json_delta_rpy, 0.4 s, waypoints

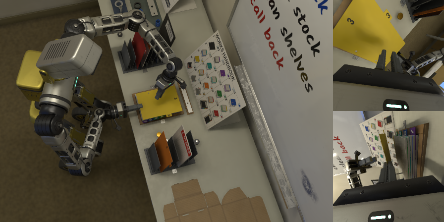R 378 44 79, 91 41 -4, -4 -2 -100, 0. L 464 90 148, -24 -44 -87, -47 -73 50, 15. Base. Camera 501 -643 1916, 1 35 -94, 99 15 6

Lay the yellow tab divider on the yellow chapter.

{"right": {"position": {"x": -6.9, "y": 15.4, "z": -11.1}, "rotation": {"roll": 0.0, "pitch": 0.0, "yaw": 0.5}}, "left": {"position": {"x": -19.9, "y": 62.5, "z": 52.2}, "rotation": {"roll": -7.5, "pitch": -13.2, "yaw": -8.2}}, "base": {"forward": -0.1, "left": 0.0, "turn_left": 0.0}}
